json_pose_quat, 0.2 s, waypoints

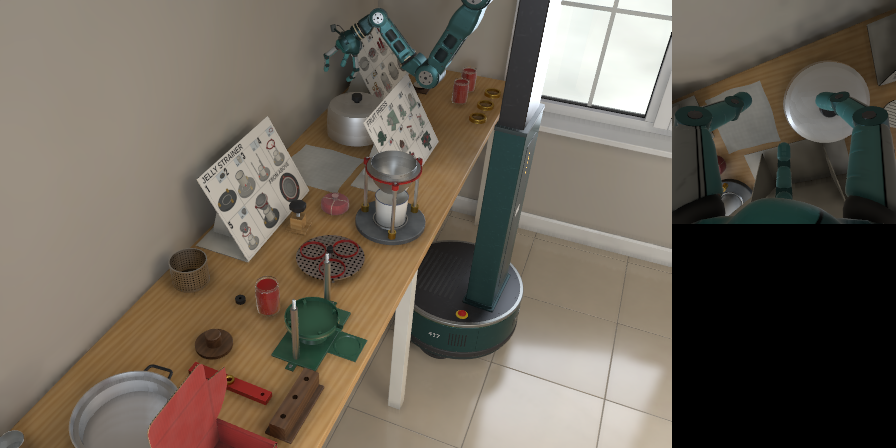R 549 52 1093, 33 2 -94, -69 -68 -25, 85, tips 0 -51 153, 43 25 153, -44 25 152. Base. Camera -516 2085 2144, 37 -70 -61, -88 -47 0
{"arm": {"position": [0.549, 0.052, 1.093], "rotation": [0.074, -0.905, 0.391, -0.150], "gripper": 0.085, "thumb": [0.000, -0.051, 0.153], "index": [0.043, 0.025, 0.153], "middle": [-0.044, 0.025, 0.152]}, "base": [0.000, 0.000, 0.000]}

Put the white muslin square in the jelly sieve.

{"arm": {"position": [0.542, 0.099, 1.064], "rotation": [0.084, -0.918, 0.360, -0.139], "thumb": [0.000, -0.052, 0.153], "index": [0.044, 0.025, 0.153], "middle": [-0.043, 0.026, 0.152]}}
